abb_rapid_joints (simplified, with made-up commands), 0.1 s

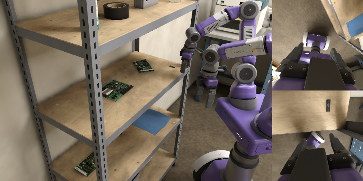R joints 19 -8 -3 126 -35 54 34, 285 -382 1000, 2 -18 -98, -60 -79 13, 80. L joints -39 15 -6 111 -17 66 42, 345 25 1046, 0 0 -100, 0 -100 0, 94. Torso joints 174. Camera 833 903 1687, -16 -83 -53, -98 18 1
T_ROB_R: MoveAbsJ [18.8,-7.6,-2.9,125.8,-35.3,54.3,34.1], v10, fine, tool0;
T_ROB_R: g_MoveTo 80.0;
T_ROB_L: MoveAbsJ [-38.9,15.4,-5.6,111.0,-16.6,65.7,41.8], v10, fine, tool0;
T_ROB_L: g_MoveTo 94.0;
Set_torso [173.9];

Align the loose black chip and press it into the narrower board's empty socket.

T_ROB_R: MoveAbsJ [19.9,-6.1,-1.8,124.9,-38.8,54.5,45.5], v80, fine, tool0;
T_ROB_R: g_MoveTo 77.0;
T_ROB_L: MoveAbsJ [-37.4,12.7,-6.5,113.3,-17.3,65.7,39.8], v150, fine, tool0;
